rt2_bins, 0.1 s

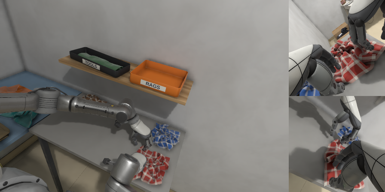R 459 -233 43, 2 0 -100, 100 -9 2, 30, tips 15 28 134, 24 74 135, 7 74 135, -12 74 131. L 601 -204 48, -1 -2 -100, 0 100 -2, 36, tips 14 -25 134, 25 -77 135, 6 -77 135, -11 -77 131. Base. Camera 62 -352 752, 78 25 -57, 38 -91 13

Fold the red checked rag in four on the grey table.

0 129 128 125 128 127 128 182 128 128 128 128 128 128 128 128 128 128 128 128 129 127 124 127 128 128 167 128 128 128 128 128 128 128 128 128 128 128 128 128 128 128
